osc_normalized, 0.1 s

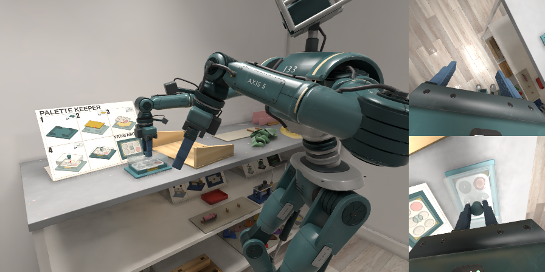R 588 -246 78, -1 -1 -100, -53 85 0, 27. L 449 257 245, 41 -9 -91, -21 -98 0, 90. Base. Camera 461 813 447, -11 -96 -27, -99 11 0

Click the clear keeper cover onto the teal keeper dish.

[0.006, -0.007, -0.002, 0.000, 0.000, -0.014, 1.00, 0.000, 0.000, 0.000, 0.000, 0.000, 0.000, -0.64, 0.000, 0.000, 0.000]
